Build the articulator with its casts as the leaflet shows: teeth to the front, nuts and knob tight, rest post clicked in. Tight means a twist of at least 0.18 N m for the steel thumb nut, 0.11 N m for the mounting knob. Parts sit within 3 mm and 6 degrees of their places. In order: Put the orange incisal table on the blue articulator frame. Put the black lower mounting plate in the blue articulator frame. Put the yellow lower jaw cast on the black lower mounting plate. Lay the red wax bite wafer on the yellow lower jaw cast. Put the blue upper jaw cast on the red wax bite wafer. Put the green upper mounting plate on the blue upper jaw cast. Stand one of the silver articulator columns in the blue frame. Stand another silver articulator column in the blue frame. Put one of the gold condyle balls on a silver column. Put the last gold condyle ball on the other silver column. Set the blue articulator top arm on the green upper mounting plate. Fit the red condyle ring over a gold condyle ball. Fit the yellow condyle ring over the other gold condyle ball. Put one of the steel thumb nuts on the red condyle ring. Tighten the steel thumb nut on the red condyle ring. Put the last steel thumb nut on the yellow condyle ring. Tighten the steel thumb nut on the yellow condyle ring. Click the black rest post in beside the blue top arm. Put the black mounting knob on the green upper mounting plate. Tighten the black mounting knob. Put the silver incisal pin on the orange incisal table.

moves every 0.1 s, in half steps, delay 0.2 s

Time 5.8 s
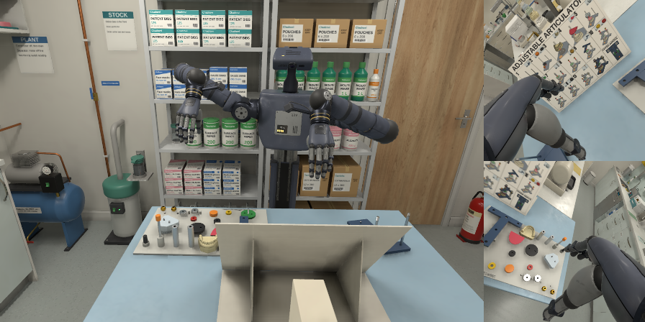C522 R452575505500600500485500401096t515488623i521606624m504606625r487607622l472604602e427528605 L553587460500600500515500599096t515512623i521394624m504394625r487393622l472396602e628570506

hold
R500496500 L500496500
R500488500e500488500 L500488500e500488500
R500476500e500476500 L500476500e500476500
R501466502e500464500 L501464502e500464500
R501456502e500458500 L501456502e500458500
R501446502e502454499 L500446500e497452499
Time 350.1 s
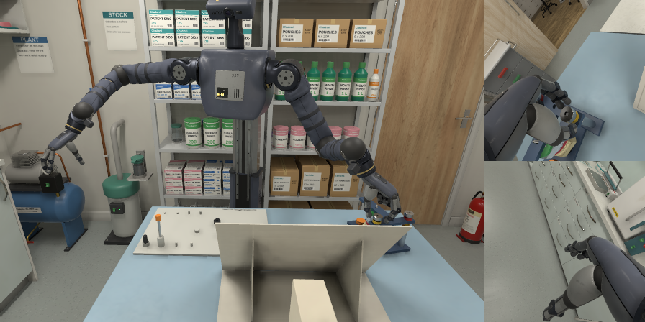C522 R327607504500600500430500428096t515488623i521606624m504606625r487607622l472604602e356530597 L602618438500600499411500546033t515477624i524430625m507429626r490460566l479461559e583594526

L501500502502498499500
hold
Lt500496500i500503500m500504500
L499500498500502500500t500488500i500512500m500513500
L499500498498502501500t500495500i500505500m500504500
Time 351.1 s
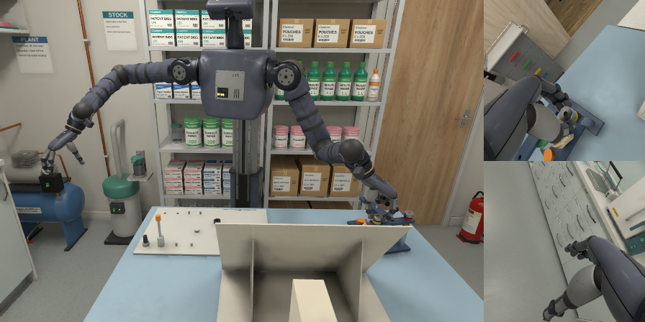C522 R327607504500600500430500428096t515488623i521606624m504606625r487607622l472604602e356530597 L601618438500600500404500529021t515472624i524436625m507435625r490460565l479461559e580595523

L503498501500506500500t501486496i499505499m500507498l500500498
L502498499500514500500t500489497i499504499m500505498r500500497l500500498
L502498499500528500500t500488497m500505498l500500498
L503500501500558500500t500485496i499505499m500506498r500499497l500499498
L503500501500590500500t500483495i499506498m500507497l500499498
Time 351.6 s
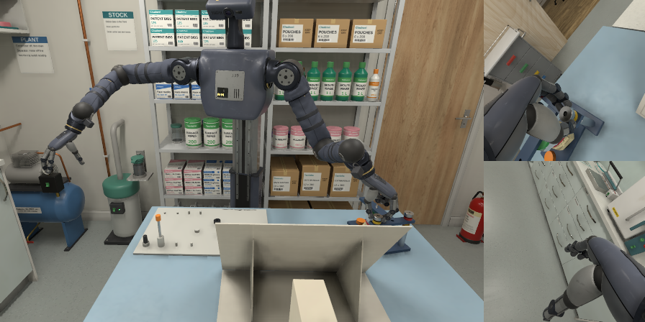C522 R327607504500600500430500428096t515488623i521606624m504606625r487607622l472604602e356530597 L601618438500600500406500535020t516471624i524436625m506436625r490460560l479460554e581594524

L503500501500606500500e575448574
L503498501498610501500t500483495r500499499l500499499
L503498501498610501500l500499499
L502498499498610501500
L502498499498606501500i499507498m500508497r499499499e562426495
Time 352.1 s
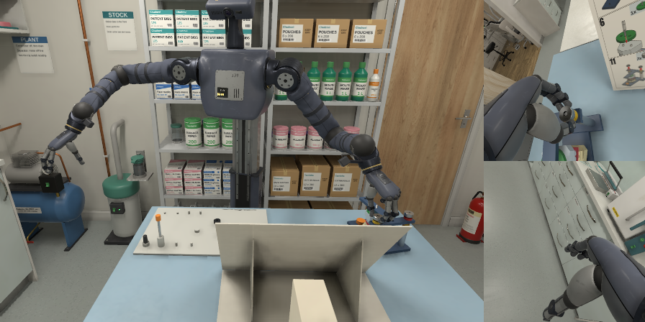C522 R327607504500600500430500428096t515488623i521606624m504606625r487607622l472604602e356530597 L601618438501600501458499591019t516470624i523436624m506436625r490459557l478459552e596584539

L502498499499602503500
L502498499499602503500
L501498497498604501500
L501498497498608501500
L499498498501610502500
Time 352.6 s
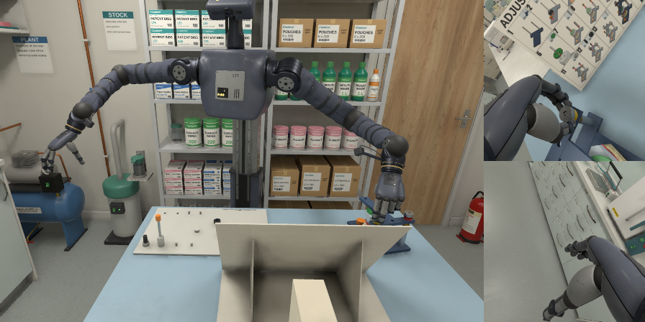C522 R327607504500600500430500428096t515488623i521606624m504606625r487607622l472604602e356530597 L601618438501600501542499591019t516470624i524436625m507435625r490458556l478458551e611567536

L498498497501608502500
L499498498499604503500
L499496498498592501500t498483495m499507498r500499500
L499496498500568500500
L499496498500542500500
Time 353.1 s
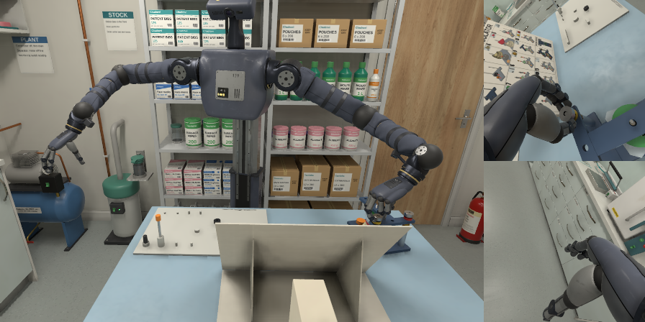C522 R327607504500600500430500428096t515488623i521606624m504606625r487607622l472604602e356530597 L602618438501600500599499517019t516470624i524436624m507436625r490458556l478458551e611559512

L497498499501520502500
hold
hold
hold
L497498499500496500500t499491497i500504499m500505498
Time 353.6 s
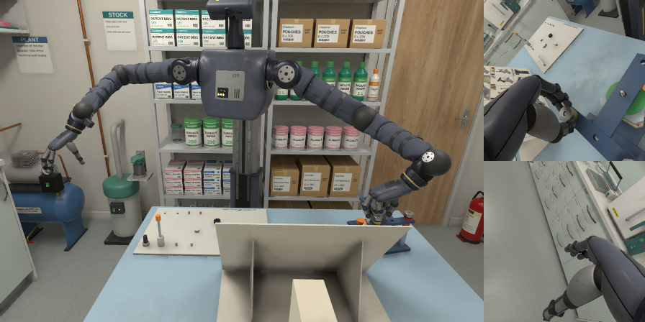C522 R327607504500600500430500428096t515488623i521606624m504606625r487607622l472604602e356530597 L602618438500600500596500473019t515470624i524436625m506435625r490457556l478458551e607558502

L497498499500492500500t500499500i500501500m500501500
L497498499500482500500t500501500i500498500m500499500
L499498498500468500500t500502500i500497500m500497500
L500500500500440500500t500502500i500496500m500496500
L498502501500414500500t500504500i500495500m500495500r500501502l500501501
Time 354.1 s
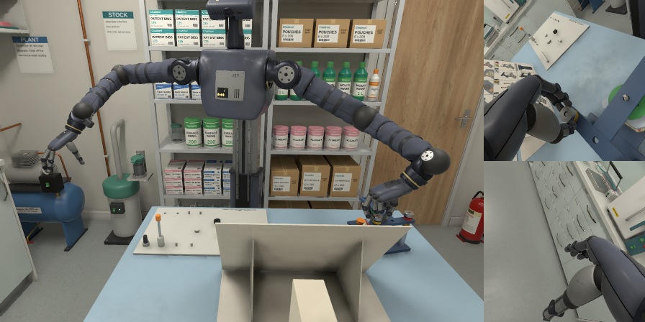C522 R327607504500600500430500428096t515488623i521606624m504606625r487607622l472604602e356530597 L601618438500600500599500483023t515473624i524435625m506434625r490457556l478458551e608558504

L499502503500400500500t500504500r500502503l501502503e519520601
L502500503500394500500r500503504l501502505
L502498503500392500500t500501500r500501506l500500504
L500498500500394500500i500500501l500500502e490528588
L499500498498398501500r500500504l500500502e474546572
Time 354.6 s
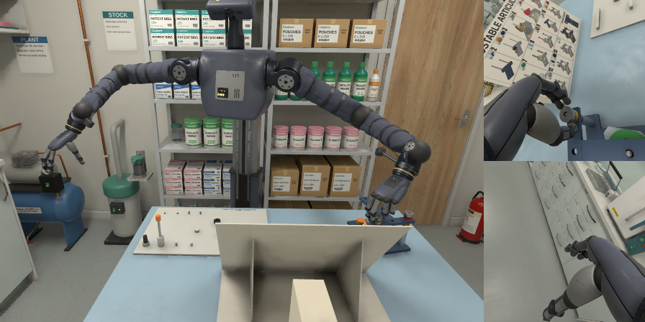C522 R327607504500600500430500428096t515488623i521606624m504606625r487607622l472604602e356530597 L601618438500600501579499561033t515477624i524429625m506429625r490460560l479460555e613561524

L500502500499400498500e465552554
L500502500499402498500r500500502l500500502
L499500498499400498500
L497502499500396500500l501500501e438576491
L499502498500392500500
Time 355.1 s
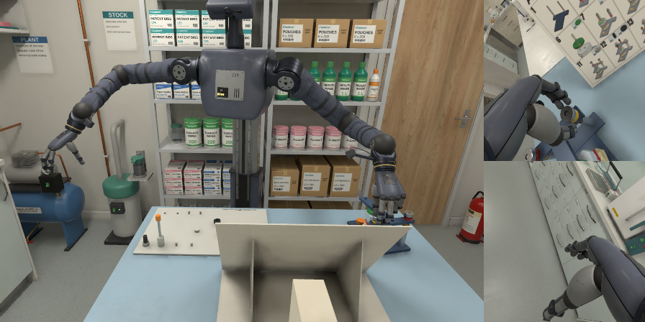C522 R327607504500600500430500428096t515488623i521606624m504606625r487607622l472604602e356530597 L602618438500600500499500600033t515477624i524429626m506429625r490460566l478460558e607572541

L499502498502390499500l501500501
L498500497502388499500l500501501
L496502498502398499500
L496502500503424498500
L497502499504454500500
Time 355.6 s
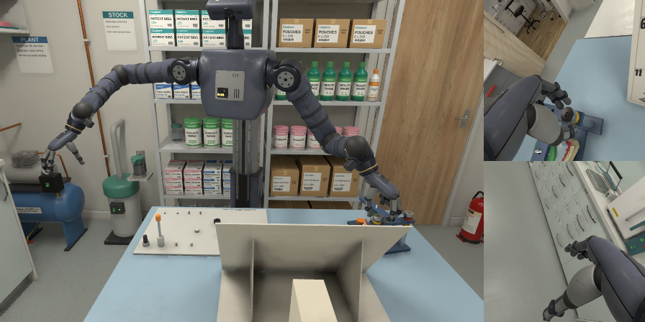C522 R327607504500600500430500428096t515488623i521606624m504606625r487607622l472604602e356530597 L602618438499600499421500562033t515477624i524429626m506429625r490460566l479461559e589590532

L498500501503480501500
L498500501502494499500
hold
L500500500
Lt500493500i500508500m500507500
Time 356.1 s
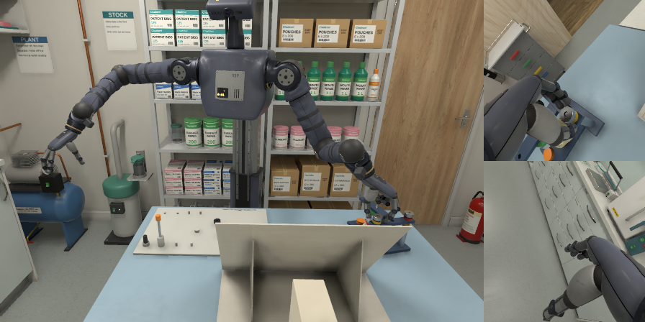C522 R327607504500600500430500428096t515488623i521606624m504606625r487607622l472604602e356530597 L601618438500600500404500527033t515477624i524429626m506429625r490460566l478461560e581594523

L500500500501502502500t500488500i500512500m500512500
Lt500496500i500502500m500503500
L500500500500502500500t501494498i499502498m500501498r500500499l501500499
L500500500502502499500t501487496i498505497m500504497r500500497l501500497
L500500500500504500500t501482494i499509497m500507497
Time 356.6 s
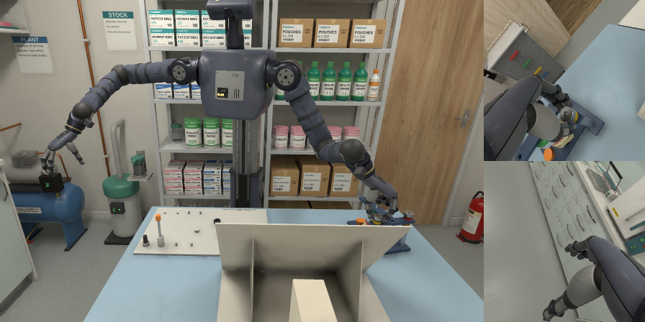C522 R327607504500600500430500428096t515488623i521606624m504606625r487607622l472604602e356530597 L601618438500600500404500528022t515472625i524436626m506435626r490460566l478461560e581594522

Lt501484495r500500497l501500497
L502498499500504500500t501483495i499509498m500508498r500500497l501499497
L502498499500508500500m500508497e513492506
L502498499500518500500r500500497l500500498
L500500500500540500500l500500498
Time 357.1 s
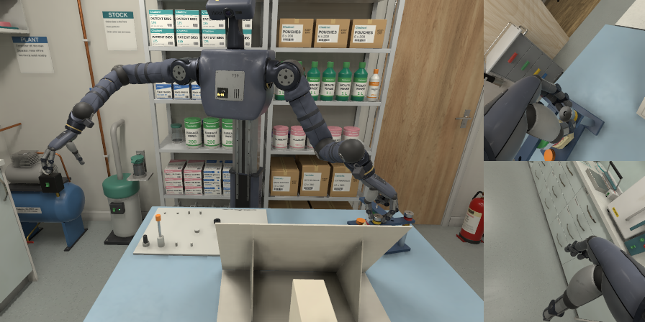C522 R327607504500600500430500428096t515488623i521606624m504606625r487607622l472604602e356530597 L601618438500600501405500531019t516471624i524437625m506436625r490460561l479461555e582594523

L503500501500572500500m500507497r500499497l500500498
L503500501500598500500
L501500502498608501500
L503500501499610503500r500499498l500499499
L502500499499608503500
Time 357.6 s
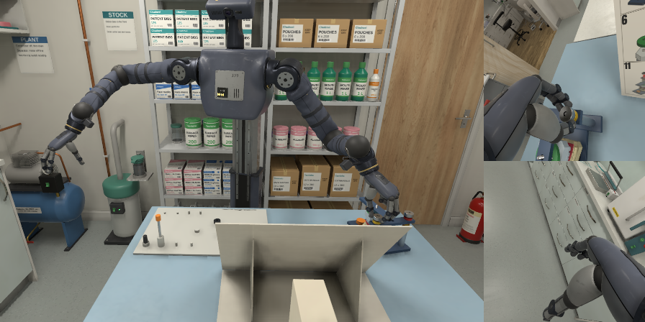C522 R327607504500600500430500428096t515488623i521606624m504606625r487607622l472604602e356530597 L601618438501600501431499572019t516471624i524437625m506436625r490459558l479460552e592588534

L502498499498604501500
L500498500498600501500r499498499l500499499
L502498499499598503500e537448468
L502498499499598503500
L499498498499598503500
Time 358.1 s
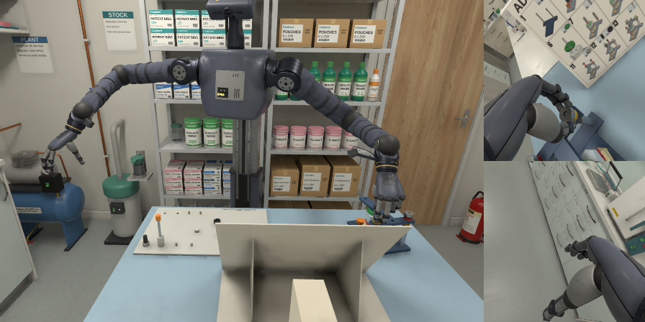C522 R327607504500600500430500428096t515488623i521606624m504606625r487607622l472604602e356530597 L601618438501600501521499598019t516471624i524437625m506436625r490458556l478459551e610569540

L499500498501602502500
L499500498501608502500
L499498498501608502500
L499498498501604502500t499482494
L499498498501588502500
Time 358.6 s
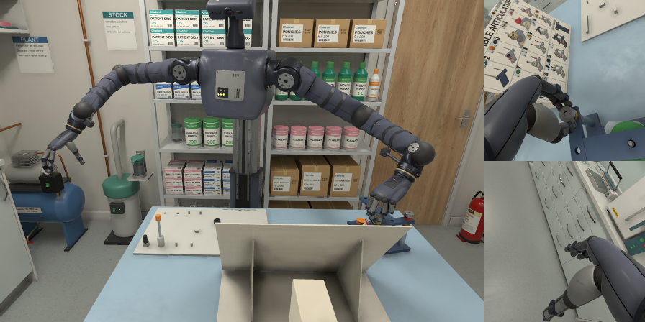C522 R327607504500600500430500428096t515488623i521606624m504606625r487607622l472604602e356530597 L601619438501600501591499542019t516471624i524437625m506436624r490457556l478459551e613561521

L499496498501566502500
L497496499500540500500
L497498499500518500500
hold
hold
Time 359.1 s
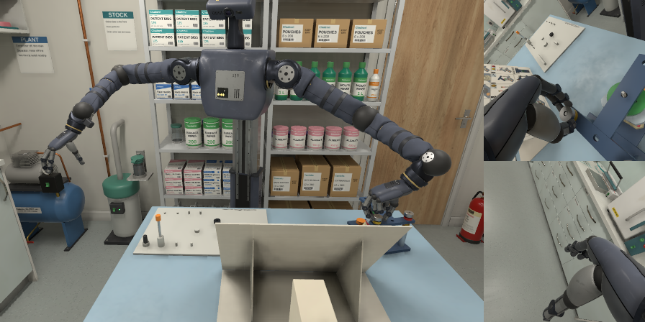C522 R327607504500600500430500428096t515488623i521606624m504606625r487607622l472604602e356530597 L602618438500600500596500473019t516470624i524437625m506436625r490457556l478459551e608558502

hold
L497498499500496500500t499491498i499504499m500503499
L497498499500490500500t501500500i500500501m500501500
L498498501502480499500t500501500i500498500m500499500
L498500501502468499500t500502500i500497500m500497500
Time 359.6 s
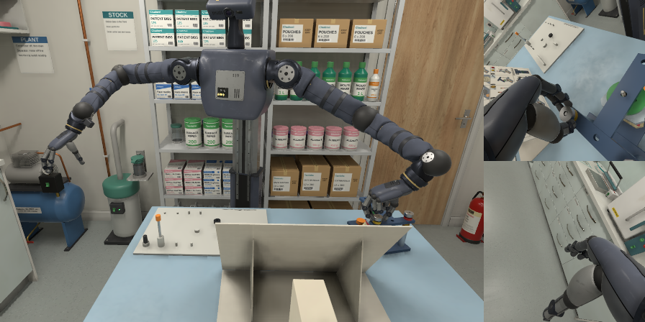C522 R327607504500600500430500428096t515488623i521606624m504606625r487607622l472604602e356530597 L602618438500600500597500474020t515471624i524436626m507435625r490457556l478459551e607558502

L500502500500442500500t500503499i500496499m500496499
L500502500500418500500t500504500i500495500m500496500r500501502l500501501
L499500503500404500500t500504500r501504504l501502505
L500498504500396500500t500502500m500498501r500501505l500501504
L502498503500394500500r500501503l500501503
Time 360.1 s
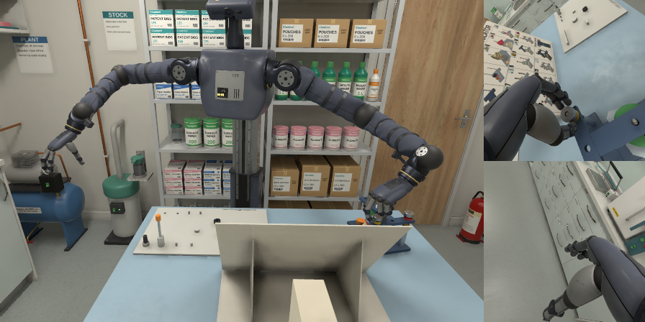C522 R327607504500600500430500428096t515488623i521606624m504606625r487607622l472604602e356530597 L601619438501600501597499524030t516476624i524431626m507431625r490458557l478459551e612558513

L501500502500396500500r500499504l501501504e495524587
L499500498499400498500l501501504e474552572
L499500498499402498500r500499503l501500503e454576556
L499502498499402498500r500500502e447574537
L500502500500400500500l500500501
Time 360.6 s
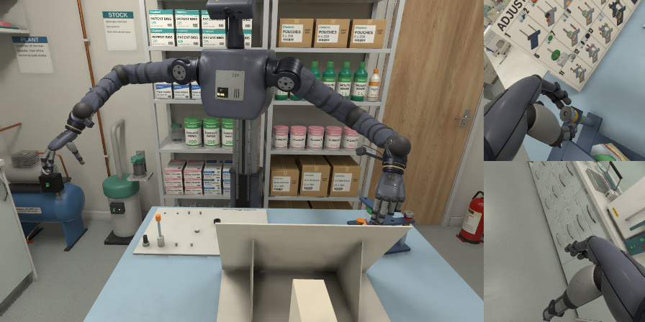C522 R327607504500600500430500428096t515488623i521606624m504606625r487607622l472604602e356530597 L601618438500600501546499589033t515477624i524430626m507429625r490459563l479461558e612565536

L499502498500396500500r500501501
L497502499501392497500r500501501
L499502498502390496500
L499502498502390499500
L496500498502396499500
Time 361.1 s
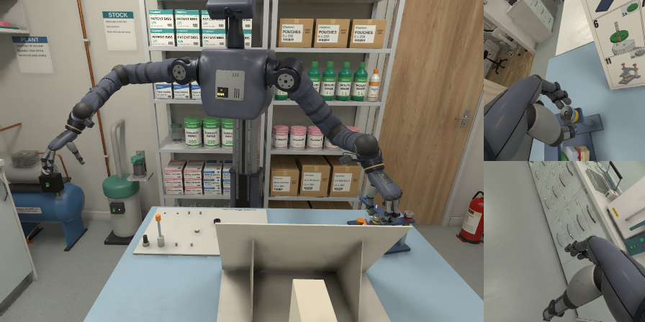C522 R327607504500600500430500428096t515488623i521606624m504606625r487607622l472604602e356530597 L602618438500600500447500585033t515477624i524430626m507429625r490460566l479461559e597583539

L496500498503420498500
L497500499503448498500
L498502501502474499500
hold
hold
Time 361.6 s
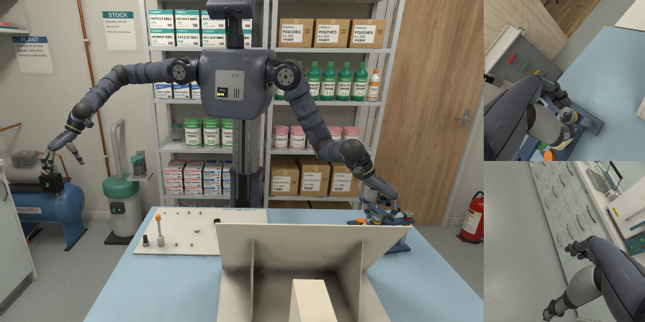C522 R327607504500600500430500428096t515488623i521606624m504606625r487607622l472604602e356530597 L601618438500600500404500529033t515477624i524430626m507429625r490460566l479461560e581594524

hold
L497500499503502501500t500496501i500506500m500505500
Lt500489501i500512500m500512500
L500500500t499488500i500507500
L501500502500502500500t500494499i499502499m500501499
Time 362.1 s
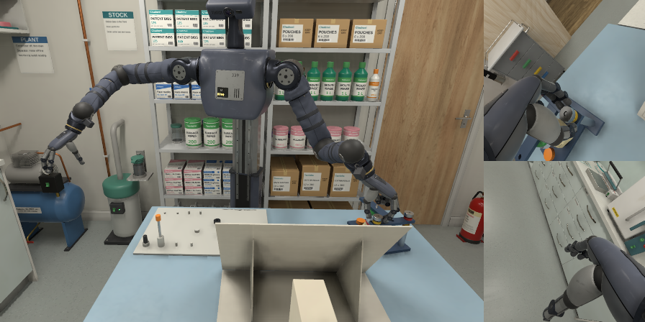C522 R327607504500600500430500428096t515488623i521606624m504606625r487607622l472604602e356530597 L601618438500600501404500528027t516475625i524433626m507432626r490460566l479461560e581594522

L498502501500504500500t500490497i498507498m499505497r500500499l500500499
Lt501480493i498512496m499510495r500500497l501500498
L501500502500504500500t502477492i498514496m499513495l501499497
L501500502500506500500t501481494i498512496m500511496r500500497
L501498502500516500500r500500497l501500497
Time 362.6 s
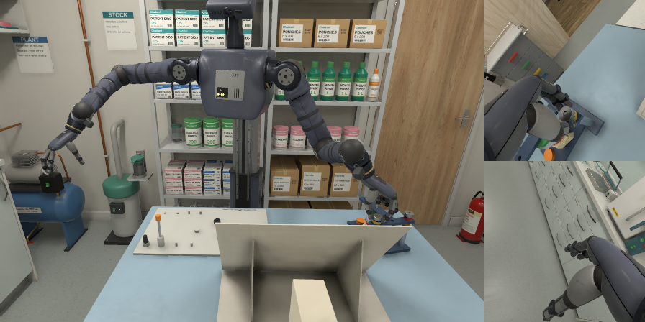C522 R327607504500600500430500428096t515488623i521606624m504606625r487607622l472604602e356530597 L601618438500600501405500530019t516470625i524437626m506436625r490460564l479461558e581594523

L500498500500530500500t500479493i498512496m500511496r500500497l500500498
L501500502500556500500t500481494i498511497m499510496r500500497l500500498
L501500502501578502500t500479492i498512496m499511495r500500497l500500498
L501500502499590503500t500480493m499510496l500499498e566458565
L501500502499594503500t501477491i498513495m500512495r500499498l500499498
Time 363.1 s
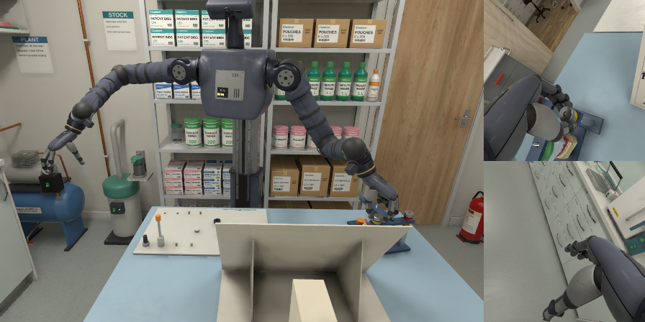C522 R327607504500600500430500428096t515488623i521606624m504606625r487607622l472604602e356530597 L601618438500600501419500558018t516470625i524437626m506436626r490460559l479461554e585592528

L501498502498596501500t501474490i498514495
L501498502498592501500t501473490m500513494l500499499
L501498502498572501500r499499499l500499499
L502498499498550501500
L502498499498528501500
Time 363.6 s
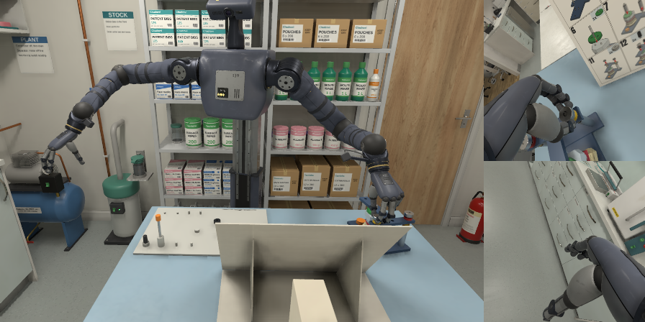C522 R327607504500600500430500428096t515488623i521606624m504606625r487607622l472604602e356530597 L601619438501600502489499599018t516470624i525438625m507436625r490459557l478459552e602578541

Lr500498499
Lt501476491i497512496m499511495
Lt501474491i497513496m499512495
L500498500500502500500t501473490m499513495
L502498499500516500500
L502498499500534500500t501476491i498512495m499511495
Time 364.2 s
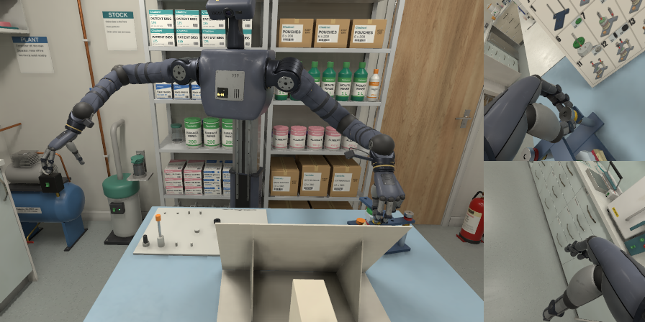C522 R327607504500600500430500428096t515488623i521606624m504606625r487607622l472604602e356530597 L601619438500600501506499600018t516471624i524438626m507437625r490457556l478459551e606573541

L500498500501556502500t501474490i498513495m499512495
L500498500501574502500t501473490
L502498499500584500500m500513495
L500498500498580501500
L500498500499552503500
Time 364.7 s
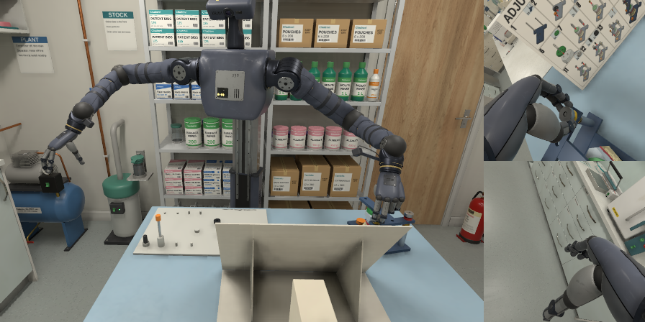C522 R327607504500600500430500428096t515488623i521606624m504606625r487607622l472604602e356530597 L601619438500600501536499593018t516470624i524438625m506437625r490457556l478459551e611567537

hold
L500498500500504500500t497473490i497514495m500511495
hold
L498498501500504500500
L500498500500518500500
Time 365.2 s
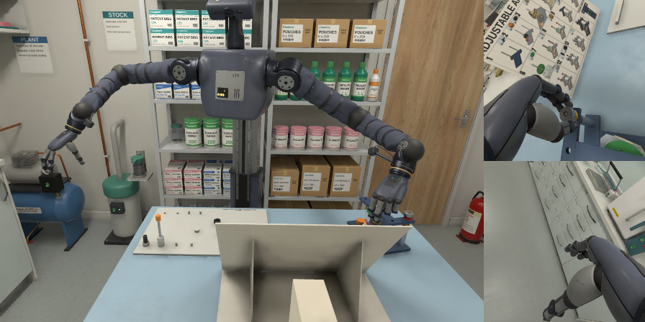C522 R327607504500600500430500428096t515488623i521606624m504606625r487607622l472604602e356530597 L601619438500600501573500568018t518471625i524438625m506438625r490457556l478459551e612564530

L500498500500534500500
L500498500500552500500
L500498500500562500500t496473489
L500498500501544502500
L500498500500518500500
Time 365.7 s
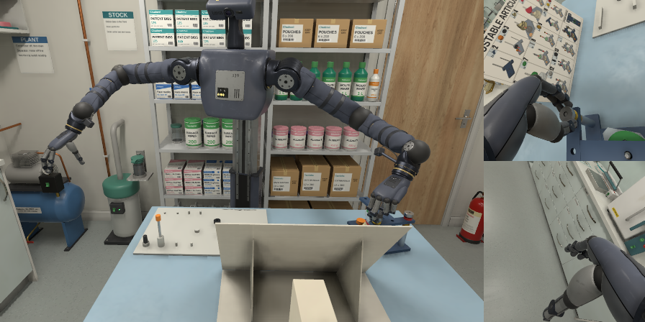C522 R327607504500600500430500428096t515488623i521606624m504606625r487607622l472604602e356530597 L601619438500600501587499550018t518471625i524438625m507438625r490457556l478459551e612563524

L498498501500504500500
Lt493473490
Lt496480493i498511496m499508496
L498496501t498493498i499504499m500503499
Lt500501500i500499500m500499500
